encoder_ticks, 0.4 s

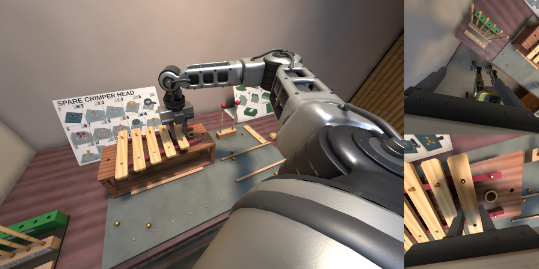R joints 101 59 -103 103 -86 85 66, 441 -286 185, 0 -1 -100, -39 -92 0, 33. L joints -14 136 38 95 136 -99 30, 371 291 454, 0 0 -100, 0 -100 0, 110. Torso joints 478. Base. Head -46 40. Camera 99 -61 520, 53 -55 -64, -72 -70 0
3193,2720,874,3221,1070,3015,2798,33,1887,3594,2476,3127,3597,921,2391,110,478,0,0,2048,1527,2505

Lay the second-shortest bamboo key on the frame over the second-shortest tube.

3176,2720,869,3222,1057,2997,2800,1,1887,3594,2476,3128,3597,921,2391,110,478,0,0,2048,1528,2504
